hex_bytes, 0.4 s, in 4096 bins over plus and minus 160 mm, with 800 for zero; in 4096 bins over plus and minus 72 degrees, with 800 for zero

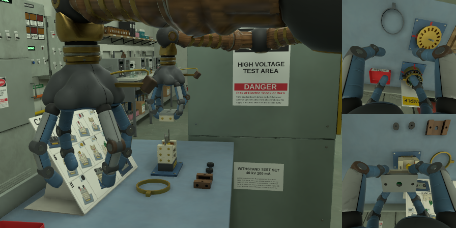R -12 225 1338, 0 100 1, -83 1 -55, 75, tips 0 -47 178, 48 -1 178, -1 47 178, -49 1 178. L -146 195 598, 0 100 0, 68 0 -73, 99, tips 0 59 179, 60 0 179, 0 -59 179, -59 0 179. Camera 1274, 0 17 99, 100 2 0

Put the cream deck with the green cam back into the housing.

92B93391C7FB8087F5B0980080080080080080080F8007FF8017EF7FE8037FD7FF8008008007DB800800800800800800800800800800800800
